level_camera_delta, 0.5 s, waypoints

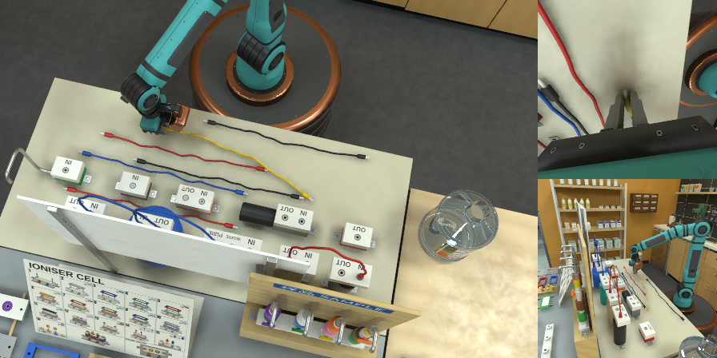R -232 1694 749, 17 99 -4, 22 0 98, 13. Base. Camera 2494, 5 94 33, 100 -5 0

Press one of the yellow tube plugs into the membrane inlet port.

R497505500500500500494 B500500500
